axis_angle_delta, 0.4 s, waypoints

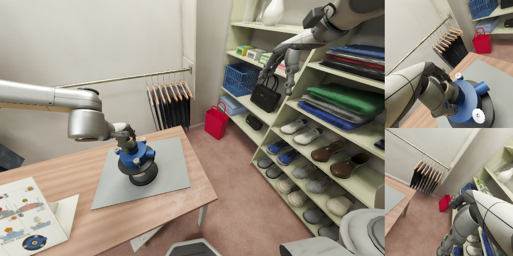R 499 -323 528, 0 0 -100, 100 0 0, 104, tips 9 -10 133, 25 112 135, 7 113 135, -11 113 131. L 538 215 260, 0 0 -100, -100 4 0, 57, tips 13 -15 134, 27 -88 136, 7 -88 136, -11 -46 60. Base. Camera 137 -11 699, 73 -10 -68, -13 -99 0

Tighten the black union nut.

right position: 0.1 -0.1 -0.1; rotation: 0.94 0.32 0.09 0.1
left position: 0.1 -0.1 0.0; rotation: 0.00 0.00 1.00 52.5; gripper: 6.6; thumb: -0.1 0.6 0.0; index: -0.1 -0.5 0.0; middle: 0.0 -0.4 -0.1; ring: 0.0 0.2 0.8
base: 0.0 0.0 0.0
